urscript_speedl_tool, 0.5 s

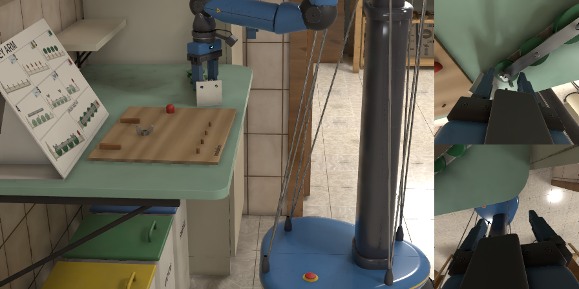R 102 466 2174, 0 100 0, 13 0 99, 94. L -46 551 1888, 0 100 -1, 65 1 76, 52. Base. Camera 597, -1 36 93, 100 2 0

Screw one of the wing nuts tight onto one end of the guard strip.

speedl(in_tool([0.000, 0.000, 0.000, 0.00, 0.00, 0.00]), a=5) # right
rq_move(0) # right
speedl(in_tool([0.000, 0.000, 0.000, 0.00, 0.00, -2.24]), a=5) # left
rq_move(114) # left
set_base([0.000, 0.000, 0.000])
